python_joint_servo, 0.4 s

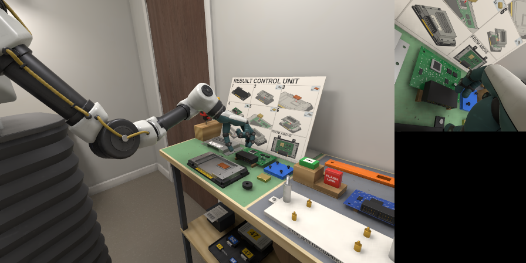R joints 25 14 74 -24 -76 34, 520 -451 73, -17 -25 -95, 75 -66 4, 50, tips 15 14 124, 24 79 125, 7 79 125, -10 40 66, -21 39 60. Torso joints 442. Base. Camera -78 -693 356, 78 54 -32, 55 -83 -9
arm.servo_j([0.429, 0.250, 1.293, -0.412, -1.332, 0.587])
arm.gripper.move(0.050)
arm.move_thumb(0.015, 0.014, 0.124)
arm.move_index(0.024, 0.079, 0.125)
arm.move_middle(0.007, 0.079, 0.125)
arm.move_ring(-0.010, 0.040, 0.066)
arm.move_little(-0.021, 0.039, 0.060)
torso.move(0.442)
base.move(0.000, 0.000, 0.000)

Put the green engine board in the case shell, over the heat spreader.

arm.servo_j([0.433, 0.292, 1.283, -0.280, -1.214, 0.302])
arm.move_index(0.023, 0.079, 0.125)
